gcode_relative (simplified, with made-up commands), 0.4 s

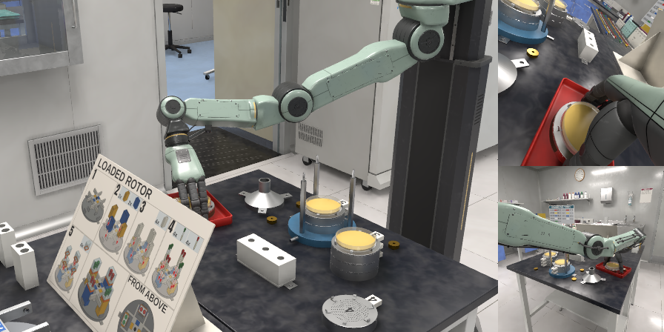R 712 -280 23, -5 3 -100, 53 85 0, 115, tips 19 -13 147, 28 125 149, 5 126 149, -16 126 146. Base. Camera 1739 798 749, -70 -61 -38, -66 76 0

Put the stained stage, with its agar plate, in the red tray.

G91 G1 X-0.1 Y-0.2 Z24.4
M100 (middle) 0.1 0.0 1.1
